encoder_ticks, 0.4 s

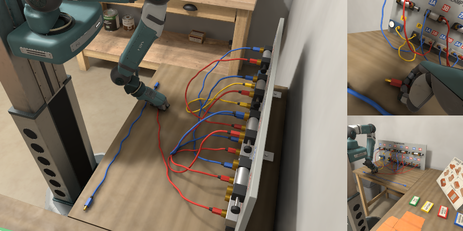R joints -17 81 130 -72 28, 365 121 -5, 3 31 -95, 99 -10 0, 0, tips 19 37 105, 19 53 107, 7 43 70. Torso joints 862. Base. Camera 694 -741 874, -21 67 -71, 95 30 0
1860,2970,3524,1234,2371,0,19,37,105,19,53,107,7,43,70,862,0,0,2048

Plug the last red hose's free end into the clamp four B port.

1866,2947,3544,1243,2371,0,21,58,91,24,32,91,7,43,66,862,0,0,2048
